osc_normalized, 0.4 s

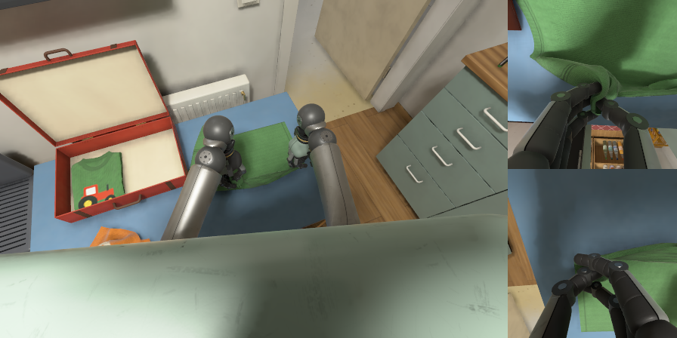R 491 -203 57, -8 -2 -100, -27 96 1, 0, tips 0 8 139, 23 -15 138, 0 21 152, -23 -15 138. L 419 46 102, -16 -3 -99, 25 -97 -1, 1, tips 0 13 144, 23 5 144, 0 -5 148, -23 5 144. Base. Head -5 64. Camera 116 -6 800, 44 -4 -90, -8 -100 0

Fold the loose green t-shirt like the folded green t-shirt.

[0.085, 0.022, -0.032, -0.025, 0.103, -0.001, 1.00, 0.000, 0.000, 0.000, 0.000, 0.000, 0.000, 0.000, 0.000, 0.000, 0.000, 0.000, 0.000, 0.205, 0.058, -0.061, -0.004, -0.048, -0.207, 0.99, 0.000, 0.000, 0.000, 0.000, 0.000, 0.000, 0.000, 0.000, 0.000, 0.000, 0.000, 0.000, 0.000, 0.000, 0.000, 0.000, 0.000]
